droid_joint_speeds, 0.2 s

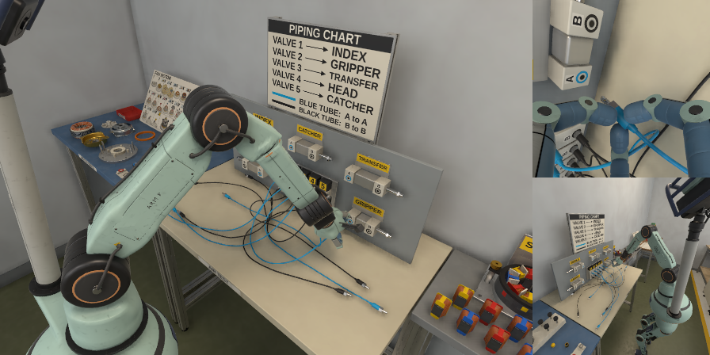R joints 24 33 107 -81 -20 -103, 586 -183 92, 64 5 -77, -76 22 -61, 10, tips 0 -13 131, 12 4 132, -12 5 132. Torso joints 289. Base. Camera -125 -561 799, 61 58 -55, 69 -72 0

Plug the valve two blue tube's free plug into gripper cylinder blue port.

[0.00, 0.29, -0.36, -0.05, -0.27, -0.29, 1.00, 0.000, 0.000, 0.000, 0.000, 0.000, 0.000, 0.005, -0.001, -0.005, 0.000, 0.000, 0.000, 0.00]
